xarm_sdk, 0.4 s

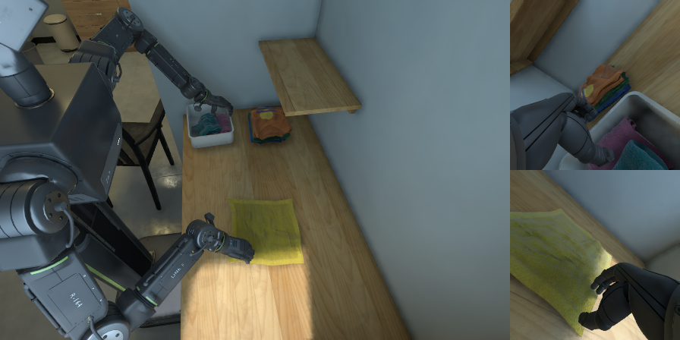R 417 -156 38, 0 0 -100, 99 -12 0, 40, tips 13 13 105, 18 66 105, 3 65 105, -11 66 102, -23 68 92. L 401 478 104, 11 10 -99, -99 -8 -12, 56, tips 13 -5 104, 17 -74 105, 3 -74 105, -10 -74 102, -23 -76 91. Base. Camera 417 -461 864, 9 62 -78, 99 -13 2
right.set_servo_cartesian([417.3, -155.5, 37.8, -179.9, 0.3, 83.0])
right.set_gripper_position(425)
right.move_thumb(13.0, 12.8, 104.6)
right.move_index(17.6, 65.8, 105.3)
right.move_middle(3.5, 65.5, 105.3)
right.move_ring(-10.5, 66.0, 102.3)
right.move_little(-23.3, 67.7, 91.5)
left.set_servo_cartesian([401.0, 477.6, 104.0, -173.2, 5.1, -84.6])
left.set_gripper_position(591)
left.move_thumb(12.7, -5.1, 104.3)
left.move_index(17.3, -73.8, 105.0)
left.move_middle(3.4, -73.7, 105.3)
left.move_ring(-10.2, -73.8, 102.0)
left.move_little(-23.1, -75.7, 91.5)
base.move(0.0, 0.0, 0.0)

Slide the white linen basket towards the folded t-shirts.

right.set_servo_cartesian([417.3, -155.8, 37.8, -179.9, 0.3, 83.0])
right.move_thumb(12.9, 13.0, 104.6)
right.move_index(17.9, 65.5, 105.3)
right.move_middle(3.4, 66.2, 104.5)
right.move_ring(-10.8, 65.6, 102.3)
right.move_little(-23.2, 67.7, 91.5)
left.set_servo_cartesian([449.8, 497.9, 122.4, -173.1, 9.1, -78.5])
left.move_thumb(13.0, -5.4, 104.0)
left.move_index(17.3, -73.9, 104.9)
left.move_ring(-11.0, -73.9, 102.0)
left.move_little(-23.0, -75.6, 91.6)
base.move(-0.1, 0.0, 0.0)
